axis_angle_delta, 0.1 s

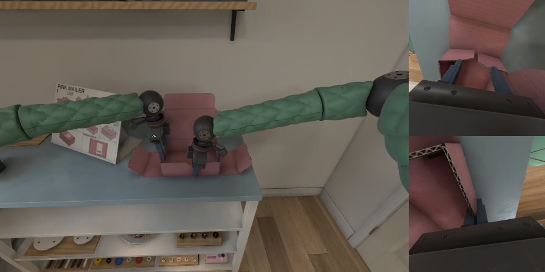R 660 19 28, 0 20 -98, -100 1 0, 3. L 741 151 83, 1 -7 -100, 100 -2 1, 65. Base. Head -2 35. Camera 151 -2 565, 81 -3 -58, -3 -100 0

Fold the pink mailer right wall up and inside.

right position: 0.1 0.0 -0.2; rotation: -0.07 0.15 -0.99 0.7; gripper: 2.6
left position: -0.1 0.0 -0.5; rotation: 0.09 0.99 0.11 0.7; gripper: 6.5
base: 0.0 0.0 0.0
